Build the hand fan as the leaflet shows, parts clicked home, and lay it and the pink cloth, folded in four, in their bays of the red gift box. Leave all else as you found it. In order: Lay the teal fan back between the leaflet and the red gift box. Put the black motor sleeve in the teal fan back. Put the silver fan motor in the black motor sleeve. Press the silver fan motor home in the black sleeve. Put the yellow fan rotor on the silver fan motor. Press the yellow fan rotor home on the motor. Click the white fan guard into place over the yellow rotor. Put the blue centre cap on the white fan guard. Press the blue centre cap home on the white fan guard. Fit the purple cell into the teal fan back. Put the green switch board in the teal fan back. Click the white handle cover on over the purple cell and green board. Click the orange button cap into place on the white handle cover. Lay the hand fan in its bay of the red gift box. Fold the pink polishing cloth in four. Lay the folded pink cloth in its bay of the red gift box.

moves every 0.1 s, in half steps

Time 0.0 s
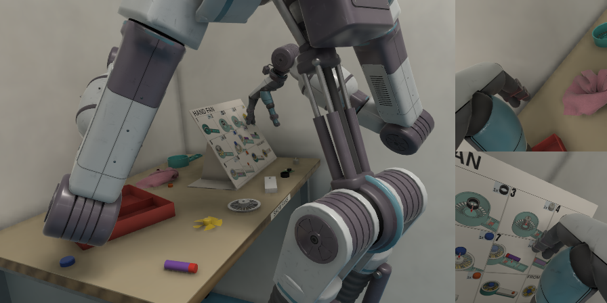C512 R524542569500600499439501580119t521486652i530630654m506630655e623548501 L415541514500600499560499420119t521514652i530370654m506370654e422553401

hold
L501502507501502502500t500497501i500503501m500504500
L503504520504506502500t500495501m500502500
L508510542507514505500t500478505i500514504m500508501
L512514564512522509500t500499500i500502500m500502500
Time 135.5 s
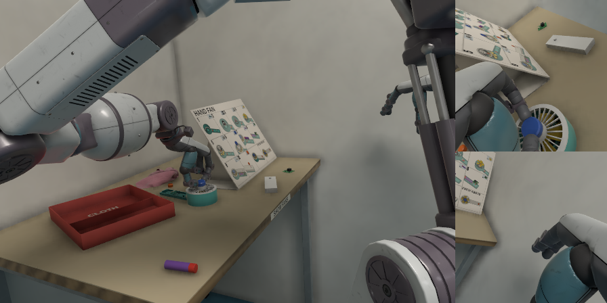C512 R631544523487594531465466587119t521486652i530630654m506630654e682545385 L467577497500600500446499416011t525465633i526422635m509445579e406512373

Lt500499500i500501500
Lt500501500i500499500
hold
Lt500501499
Lt500501500i500499500
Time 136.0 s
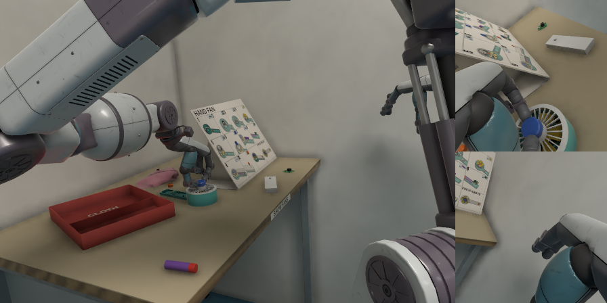C512 R631544523487594531465466588119t521486652i530630654m506630654e682545385 L467577497500600500446500416013t524466633i526420635m509445579e406512373

Lt500504500i499497499
Lt500505500i499496499
Li499496500m500500501
Lt500500501m500501507
Lt500498500m500500507
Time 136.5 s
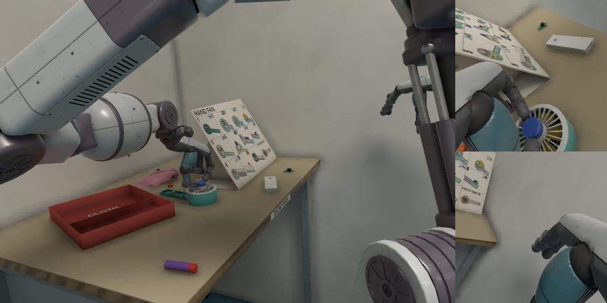C512 R631544523487594531465466587119t521486652i530630654m506630654e682545385 L467577497500600500446500416020t524471633i525415635m509445581e406512373

L500498500m499500508
L500492500m499500507
L500484500m500500506
L500478500
L501482502
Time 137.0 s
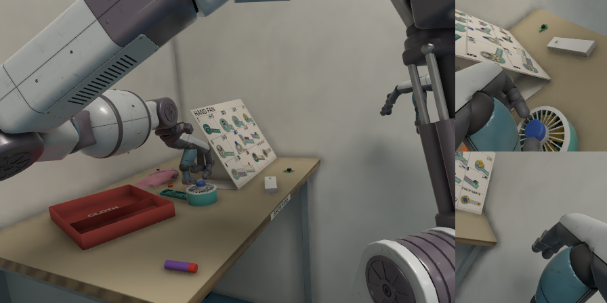C512 R631543523487594531465466587119t521486652i530630654m506630654e682545385 L467574497500600500446500416018t524469633i525415635m509445592e406511373

L501488502
L503494500
hold
L500500500
Lt500498500i500502500
Lt500495500i501504500
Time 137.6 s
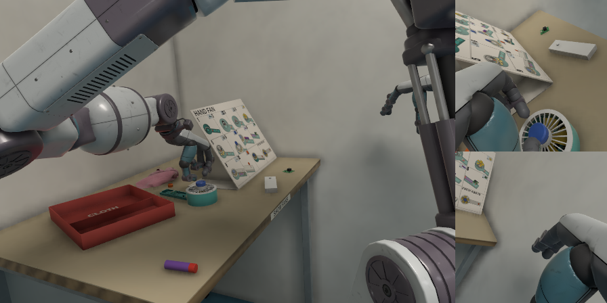C512 R631544523487594531465466588119t521486652i530630654m506630654e682545385 L467572497500600500446500416018t524469633i525415635m509445592e405511374

Li501504500
Li501504500
Lt500498500i500504500
Li500504500
Lt500498500i500504500
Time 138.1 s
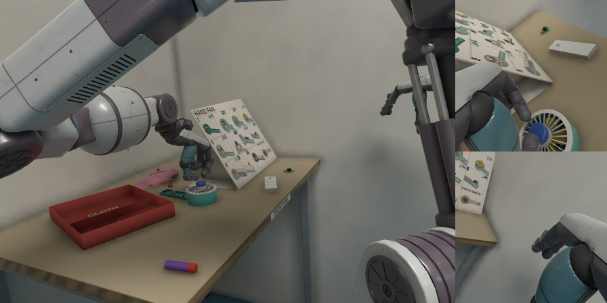C512 R631544523487594531465466588119t521486652i530630654m506630654e682545385 L467572497500600500446500416009t524463633i526422635m509445592e405511374

Lt500497500i501504500
Lt500497500i501504500
Lt499497500i500504500
Lt500497500i500503501
Lt500496500
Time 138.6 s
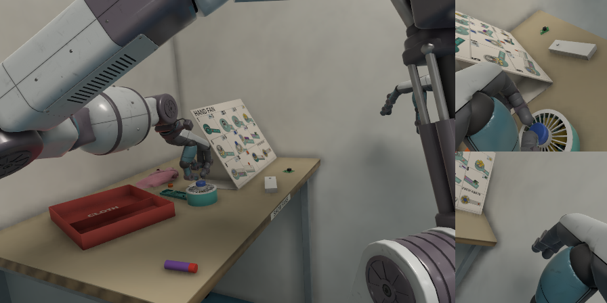C512 R631544523487594531465466588119t521486652i530630654m506630654e682545385 L467572497500600500446500416002t524459633i527428635m509445592e405511374

Lt500496500i500501500
Lt500501500
Lt500499499i500503499m500500499
Lt500499500i500501500m500500501
Lt500498500i500501500m500501500
L500502500t501495498i501503498m500500498
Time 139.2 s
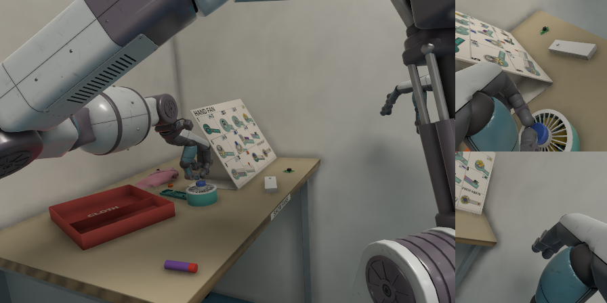C512 R631544523487594531465466588119t521486652i530630654m506630654e682545385 L467572497500600500446500416000t524456633i527430635m509446593e405511374

L500506500t500498500i500499500m499500500
L500512500m500500501
L500516500
L500518500
L500518500
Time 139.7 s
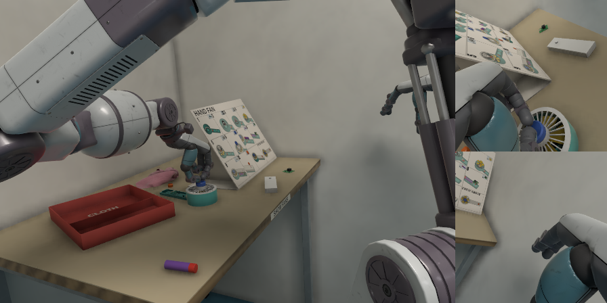C512 R631543523487594532465466587119t521486652i530630654m506630654e682545385 L467575497500600500446500416000t524454633i528430634m509446593e406512374

L499524498
L499528498t500500501
L499532498t500499500i500500501m500500499
Lt501496499i500503500m500500496
L499530498t501493498i500505499
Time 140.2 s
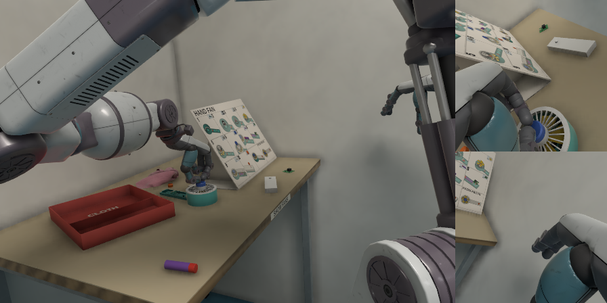C512 R631544522487594531465466587119t521486652i530630654m506630654e682545385 L467575497500600500446500416000t524454631i528431632m509446591e406512374

Lm500500496
Li500504501m500500496
Lm500500496
hold
L496516495t501496500i500504500m500500496
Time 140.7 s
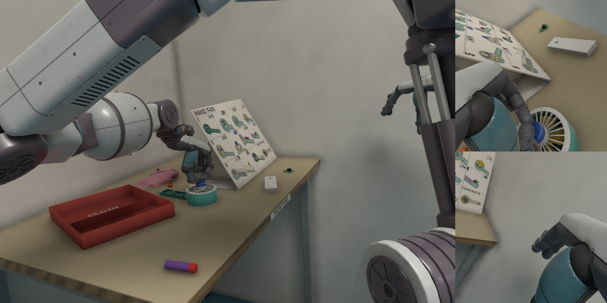C512 R631544522487594531465466588119t521486652i530630654m506630654e682545385 L467576498500600500446500416000t524449629i528433631m509446585e406513374

L496504495m500500497
L496498495t501498500i500503501m500500499
L498498497t501503502i500498503m500500504
Lt500508503i499493503m500501509
Lt500509503i499492503m500500509
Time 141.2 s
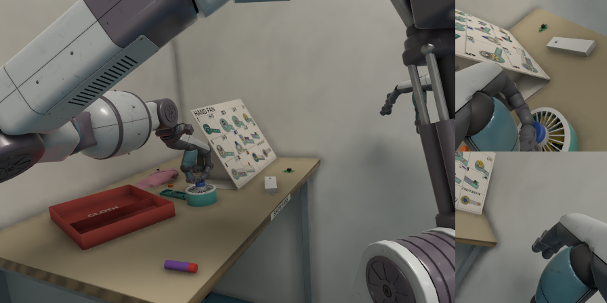C512 R631543523487594532465466587119t521486652i530630654m506630654e682546385 L467575497500600500446500416000t524454632i528430633m509446589e406512374

Li498492503
Lt499506501i498494502
Li499496501
Lt500504502i500499500
L497496500i500501500
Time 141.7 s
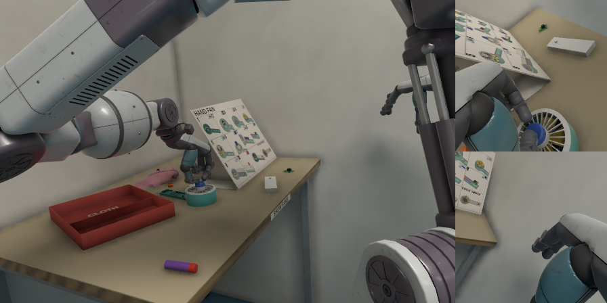C512 R631543523487594532465466587119t521486652i530630654m506630654e682545385 L467575497500600500446500416004t524459632i526423636m509446593e406512374

L499488498t500503502
L498472494
L499456486t500499500
L498454478t500498499
L497466474
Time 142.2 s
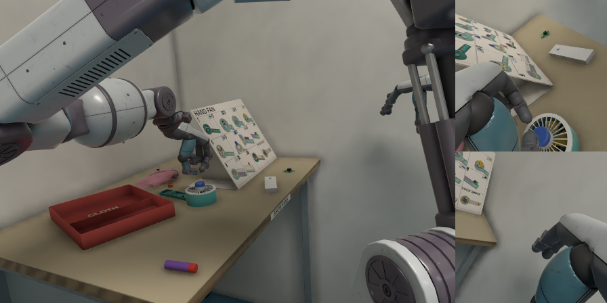C512 R631543523487594532465466587119t521486652i530630654m506630654e682545385 L467566494500600500446500416004t524460634i526424636m509446593e403507372

L500482480
hold
L500500497
hold
hold
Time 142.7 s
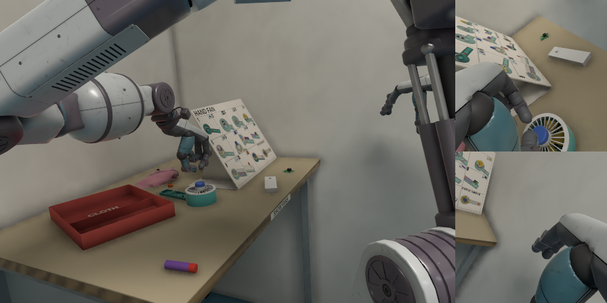C512 R631543523487594531465466587119t521486652i530630654m506630654e682545385 L466565492500600500446500416004t524459633i526424636m509446593e402504370

L500502500
Lt500504506i499494508m499500507
Lt500520517i499476518m498495527
Lt500537520i500458517m497467552
Lt498543512i501461508m498438552
Lt499533502i503477500m499432530
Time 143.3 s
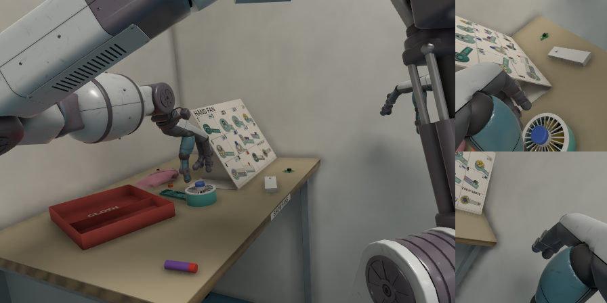C512 R631543523487594531465466587119t521486652i530630654m506630654e682545385 L466565492500600500446500416077t524496655i525382656m506414647e402504370

Lt498517497i504488498m500464507
Lt499507498m500482499
Lm500493499
hold
hold
